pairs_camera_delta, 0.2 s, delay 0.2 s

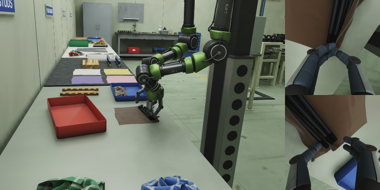R 5 50 1450, -44 85 30, -87 -48 8, 56, tips 0 -37 145, 12 36 147, -12 35 147. L 60 100 1283, -3 92 38, 89 -15 43, 0, tips 0 3 144, 12 0 146, -12 0 146. Base. Camera 1316, 4 -96 -29

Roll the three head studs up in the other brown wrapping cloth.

R: position x=+6 y=-7 z=+0 rotation rx=+0.0 ry=+0.0 rz=+0.1 grip=-27 thumb thumb_x=+0 thumb_y=+15 thumb_z=+0 index index_x=+0 index_y=-15 index_z=+0 middle middle_x=+0 middle_y=-15 middle_z=+0 | L: position x=+0 y=+0 z=+0 thumb thumb_x=+0 thumb_y=-20 thumb_z=-11 index index_x=+0 index_y=+17 index_z=-10 middle middle_x=+0 middle_y=+16 middle_z=-10 | base forward=+0 left=+0 turn_left=+0.0
